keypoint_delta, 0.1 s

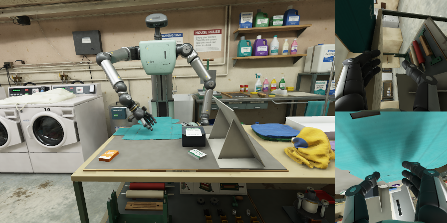R -119 345 1027, 62 78 9, 5 -15 99, 50, tips 0 -35 145, 23 33 146, 0 33 146, -23 33 146. L 90 471 1227, -87 9 -48, 8 100 5, 50, tips 0 35 145, 23 -33 146, 0 -33 146, -23 -33 146. Base. Camera 1222, -1 24 97, 100 4 0

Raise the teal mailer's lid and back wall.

R499520498501499504501501495t500501500i500500500m500500500r500500500 L447497501501502501501502501t500500500i500500500m500500500r500500500 B500500500
